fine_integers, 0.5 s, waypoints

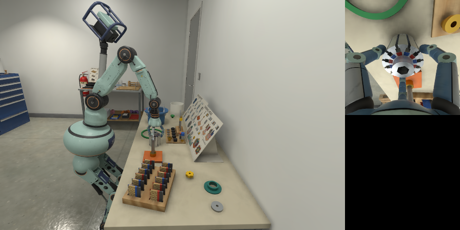R 366 -44 66, 0 0 -100, 76 -65 0, 81, tips 0 -48 147, 43 25 147, -41 24 147. Base. Camera 407 -1137 612, 7 94 -33, 100 -6 5
36607,-4401,6614,-28548,-13084,-54,8061,0,-4817,14663,4265,2466,14678,-4102,2393,14671,0,0,0

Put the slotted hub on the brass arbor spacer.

36607,-4611,7972,-28548,-13085,-51,6220,0,-1817,13863,465,266,13278,-502,293,13271,-1,11,0
